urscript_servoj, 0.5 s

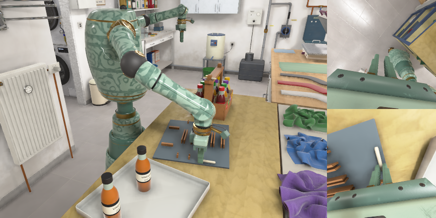R joints 48 79 -77 72 -107 67 -7, 347 -605 880, 0 0 -100, -33 -94 0, 8. L joints 89 78 -72 94 136 -129 64, 414 494 1160, 0 0 -100, 3 -100 0, 16. Torso joints 422. Base. Camera 166 -1339 1440, 5 91 -42, 100 -6 -2
servoj([0.8399, 1.3726, -1.3432, 1.2590, -1.8621, 1.1715, -0.1207]) # right
rq_move(236) # right
servoj([1.5468, 1.3607, -1.2558, 1.6356, 2.3819, -2.2596, 1.1131]) # left
rq_move(217) # left
set_torso([0.422])
set_base([0.000, 0.000, 0.0000])

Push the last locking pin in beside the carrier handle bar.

servoj([0.9224, 1.4936, -1.2973, 1.5167, -1.9749, 1.3389, -0.0090]) # right
rq_move(255) # right
servoj([1.5468, 1.3596, -1.2560, 1.6343, 2.3816, -2.2597, 1.1129]) # left
set_base([0.000, 0.000, -0.0002])
